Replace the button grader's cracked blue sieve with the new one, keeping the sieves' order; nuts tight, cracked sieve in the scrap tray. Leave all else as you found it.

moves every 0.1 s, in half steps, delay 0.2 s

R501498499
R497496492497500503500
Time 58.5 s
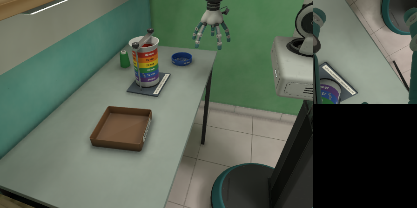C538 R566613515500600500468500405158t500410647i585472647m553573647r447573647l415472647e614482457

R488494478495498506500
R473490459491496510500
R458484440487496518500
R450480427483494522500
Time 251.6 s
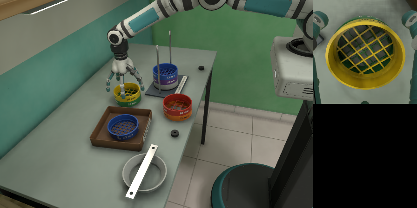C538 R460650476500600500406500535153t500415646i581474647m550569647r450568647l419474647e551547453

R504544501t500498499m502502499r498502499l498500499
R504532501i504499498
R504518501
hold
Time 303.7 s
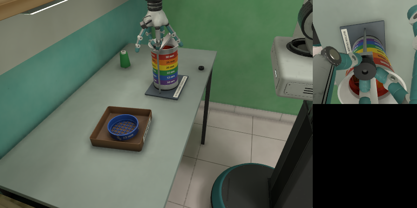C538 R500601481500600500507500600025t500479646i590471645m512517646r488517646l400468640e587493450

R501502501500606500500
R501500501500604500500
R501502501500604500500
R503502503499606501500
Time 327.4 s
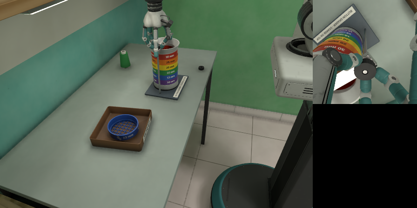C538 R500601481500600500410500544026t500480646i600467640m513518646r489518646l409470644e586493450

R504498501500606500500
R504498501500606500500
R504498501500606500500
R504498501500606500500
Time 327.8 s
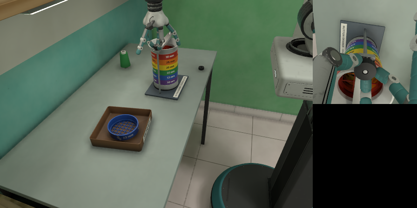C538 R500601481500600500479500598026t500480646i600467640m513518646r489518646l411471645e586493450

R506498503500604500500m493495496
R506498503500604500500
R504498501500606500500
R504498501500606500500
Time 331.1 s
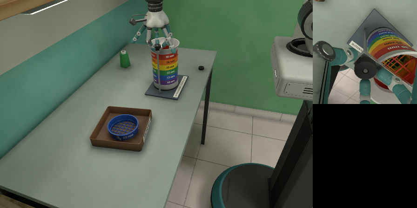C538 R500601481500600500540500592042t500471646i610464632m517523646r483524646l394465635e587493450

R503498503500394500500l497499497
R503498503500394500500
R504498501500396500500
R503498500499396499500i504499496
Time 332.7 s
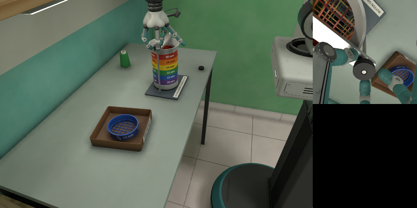C538 R500601481500600500464500407042t500471646i611464631m517524647r483524646l395466636e587493450

R503498500500396500500
R504498501499394501500
R504498501499394501500
R504498501500396500500
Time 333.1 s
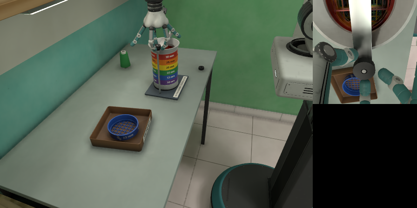C538 R500601481500600500542500409042t500471646i611464631m517524647r483524646l395466636e587493450

R501498501500412500500
R501498501500452500500
hold
hold
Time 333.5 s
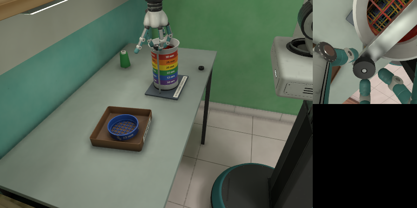C538 R500601481500600500586500449042t500471646i611464631m517524647r483524646l395466636e586493450

Rt500501500i502499498m499498500l492498493
Rt500504500m497496500r502497500
R501498501500502500500t500505500m497495500r504494500
R501498501500504500500t500505500m497495499r502496500
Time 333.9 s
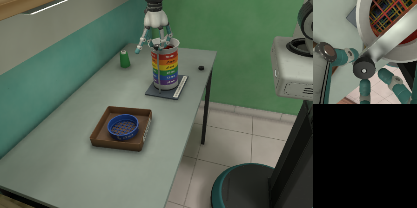C538 R500601481500600500586500449041t500472646i611464631m517523647r483524646l392465634e586493450

R503498500500506500500t500505500m497495499r503496500
R504498501500514500500t500503500m499498500r501498500
R504500501500548500500t500503498i501500499m498498499r502498499l499499499
R504500501500584500500t500506496i498501501m497496497r503496497l502500502
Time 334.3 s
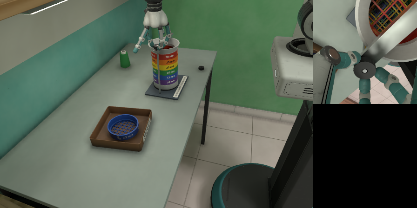C538 R500601481500600500583500444029t500477647i611464631m513518647r487519647l389464631e586493450

R504498501500600500500t500507496i495502505m496495497r503495497l506502505
R504498501500602500500i493502505m496495497r503494497l508502506
R504498501500604500500t500508496i494502504m496495497r504494497l506502505
R503496503500604500500i494502504l506502505
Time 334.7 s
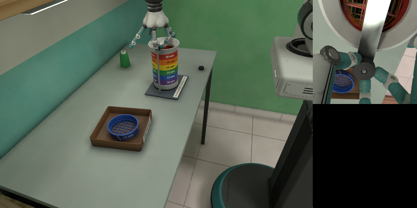C538 R500601481500600500537499407026t500478646i607466635m512516646r487518646l392465634e586493451

R503496503500602500500t500509496i494502504m496494497r505493497l506502504
R504498501500602500500i493502504r505493496
R504498501500604500500t500508496i493502504l503501502
R504498501500604500500i494502503l505502503
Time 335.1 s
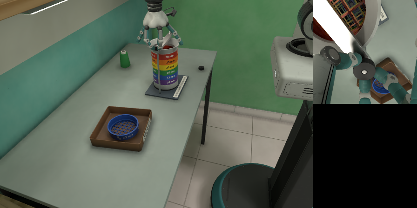C538 R500601481500600499461500408026t500479645i599468640m512516646r487518646l400467640e586493451

R504498501500604500500i494502503
R504496501500602500500
R504496501500602500500
R504498501500604500500m495494496r504492496l503501501
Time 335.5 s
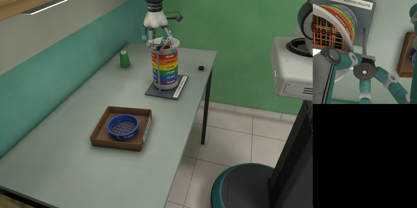C538 R500601481500600500404500471026t500479645i591471644m512516646r488518646l406469643e587493450

R504498501499604499500
R504498501499602499500
R504498501500602500500t500507497l503501501
R504496501500604500500
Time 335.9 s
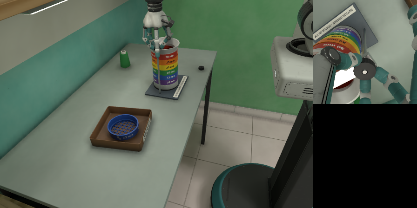C538 R500602481500600499412500547026t500479645i590471645m513516646r488518646l409470644e586493451

R504496501500604500500
R504498501500604500500
R506498500500602500500
R506498500499596499500
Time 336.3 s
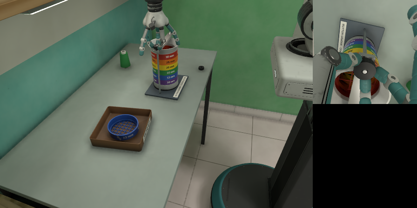C538 R500602481500600500471500596026t500479646i590471645m513516646r488518646l411471645e586493450

R503498500499560499500
R503498500500522500500
Rt500506497m494496497r502494497
Rt500504498i499500500m495497498r501495498
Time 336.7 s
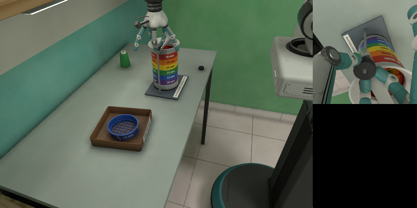C538 R500602481500600500517500599026t500479646i590471645m513516645r488518646l411471645e586493451

Rm496497498r501496498
Rt500501499i501500500m499499499r501498499
Rt500500499i501500500m501500500r501500500
Rt500499500r500501500
Rm501500500
Rt500499500m500501499r499501499
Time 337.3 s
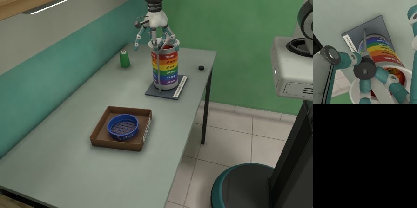C538 R500602481500600500517500599028t500478646i590471645m514517646r488519646l411471645e586493451

Rt500497500i501500499m502503500r498502500l498499499
Rt500494500i508497495m504506500r496504500l491497495
Rt500494501i515495491m503506501r496504501l487496492
Ri516495490l487496492
Ri511496492r498502501l489496493
Rt500499500i509497493l489496492
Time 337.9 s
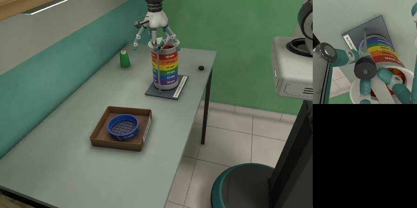C538 R500602481500600500517500599039t500472646i597469641m517522646r484522646l404469641e586493450

Ri506498495l492497493
Rl495498495
Ri502499498
R504496501l498500499
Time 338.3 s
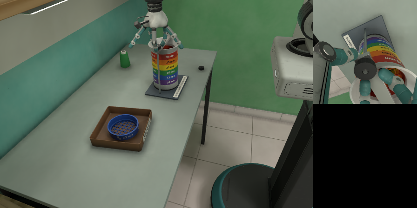C538 R500602481500600500517500599043t500470646i611464631m518524646r483524647l390464632e586493450

R504486501l499500500
R504474501
R501470501
R506474503500498500500
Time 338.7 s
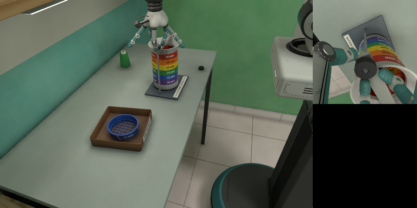C538 R500600481500600500517500599043t500470646i613463629m518524646r483524647l387463629e587492450

R515484514500494500500
R528494526500490500500
R547498546500484500500
R562498562500478500500
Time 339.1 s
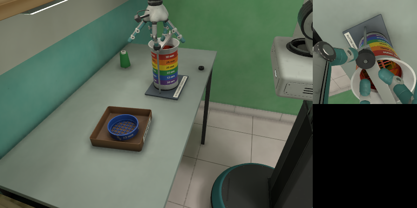C538 R502596483500600500514500599043t500470646i613463629m518524646r483524647l387463629e590491450

R572498572500476500500
R577500573500474500500
R577504573500472500500
R575508575500472500500
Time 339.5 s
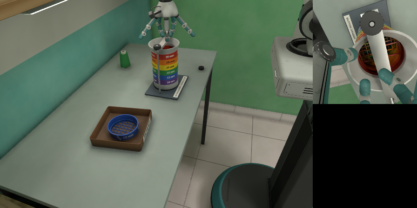C538 R513596494500600500500500600043t500470646i613463629m518524646r483524647l387463629e596488453

R575514575500472500500
R575518575501472499500
R575520572501472499500
R574522570501474499500
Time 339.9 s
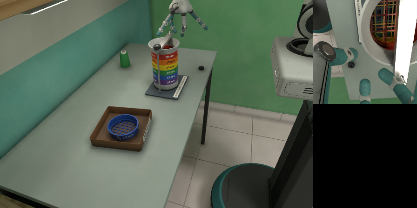C538 R530598510499600499479501598043t500470646i613463629m518524646r483524647l387463629e602486457

R565522562501476501500
R555528553501478501500
R543542539501480499500
R531560528501480499500
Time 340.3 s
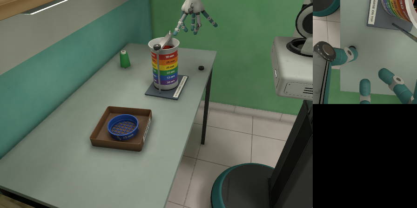C538 R547603527499600499458500591043t500470646i613463629m518524646r483524647l387463629e606487464

R525578523501476499500
R525592523500474500500
R525598523501472501500
R524598522501472501500
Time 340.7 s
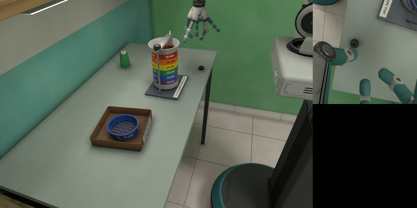C538 R553618533500600500443500582043t500470646i613463629m518524646r483524647l387463629e603493473

R525596520500474500500
R525596520500474500500
R522592520503474500500
R522582517503476500500
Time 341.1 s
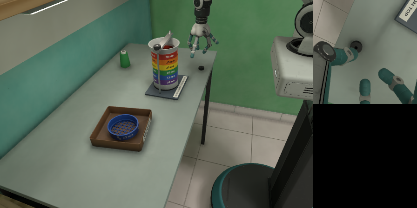C538 R558640538500600499427501568043t500470646i613463629m518524646r483524647l387463629e598504485

R516560512501482501500
R510538507501490501500
R506518503
R503504500500498500500
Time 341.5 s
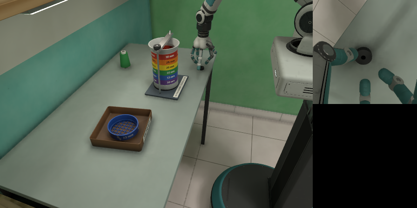C538 R562656542500600500417500556043t500470646i613463629m518524646r483524647l387463629e596511491

hold
hold
hold
hold
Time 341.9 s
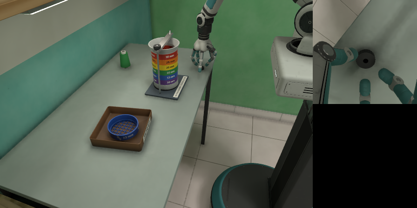C538 R563658543500600500416500555043t500470646i613463629m518524646r483524647l387463629e596513493

R500496497
R498496496
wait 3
R504508498t500501500m499499500r501498500
R504516498t500505498i498501502m497497498r503496498l501500501
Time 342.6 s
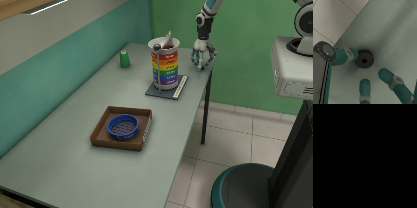C538 R562658542500600500416500555043t500470646i613463629m518524646r483524647l387463629e595513492

R503522500t500501500i500501500m499499500r501499500l500500499
R501522501i500500499r499501500
R501520499i501500499
R503516497r499501500l498499498
